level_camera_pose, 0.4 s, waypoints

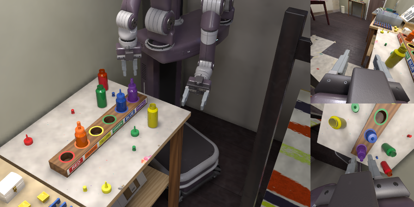R -103 796 1224, 0 100 0, -99 0 -13, 31. L 152 900 1146, -32 26 -91, -94 0 33, 68. Base. Camera 997, 0 62 79, 100 0 0
R474699556500600500401500487031 L538725537468526409406500533068 B500500500

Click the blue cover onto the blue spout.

R459717565500600500404500472031 L537725536469526409405500532068
